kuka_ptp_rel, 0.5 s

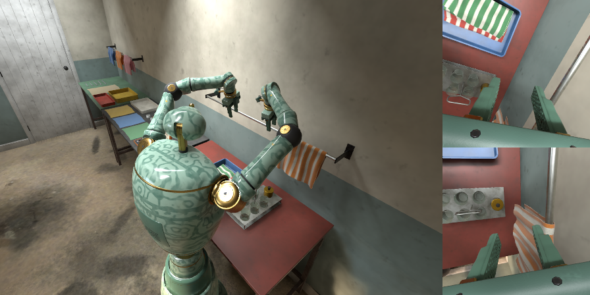R joints 133 20 -104 71 -105 111 -77, 549 -122 538, 29 -1 -96, 96 0 29, 45. L joints 141 17 -120 71 -87 99 -76, 550 129 537, 29 0 -96, 96 0 29, 45. Torso joints 399. Base. Camera -437 -577 1084, 65 52 -55, 64 -77 2

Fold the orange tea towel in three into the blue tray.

R: PTP_REL {A1 -0.08, A2 -0.32, A3 -0.05, A4 -0.38, A5 0.01, A6 0.03, A7 -0.11}
L: PTP_REL {A1 -0.10, A2 0.11, A3 -0.05, A4 -0.10, A5 0.00, A6 -0.04, A7 -0.17}
SET_base({forward -2.8, left -32.4, turn_left -2.30})
